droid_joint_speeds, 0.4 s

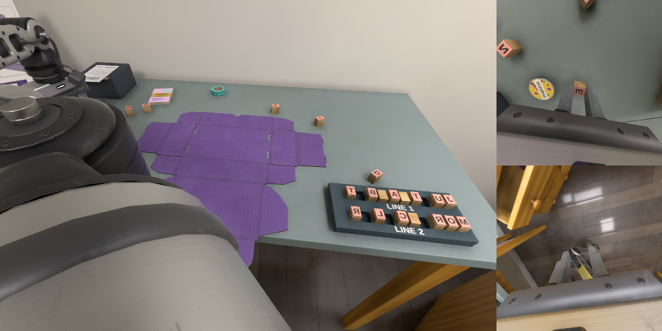R joints 94 98 -80 133 -81 100 -101, 270 -370 113, 0 0 -100, -68 -74 0, 34. L joints 89 124 -96 63 -86 84 -129, 18 741 31, 0 0 -100, -92 -38 0, 21. Torso joints 311. Base. Head 54 46. Camera 87 66 386, 41 57 -72, 81 -58 0

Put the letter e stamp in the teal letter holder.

[0.00, 0.00, 0.00, 0.00, 0.00, 0.00, 0.00, 0.69, -0.19, 0.10, 0.31, 0.28, 0.03, 0.17, 0.20, 1.00, 0.000, 0.000, 0.000, 0.000, 0.00, 0.00]
